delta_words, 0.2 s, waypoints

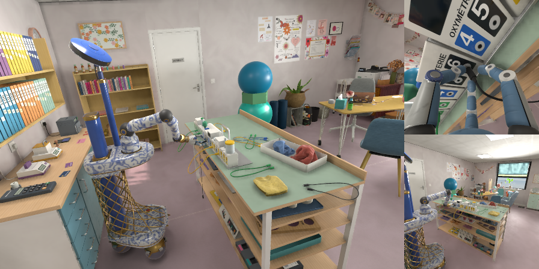R -46 759 1786, 90 33 27, -32 94 -10, 27, tips 0 -21 147, 19 11 147, -18 11 146. Base. Camera 1660, -3 36 93, 100 8 0

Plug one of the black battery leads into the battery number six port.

R right 0 close 1t500501500i499499500m501499500
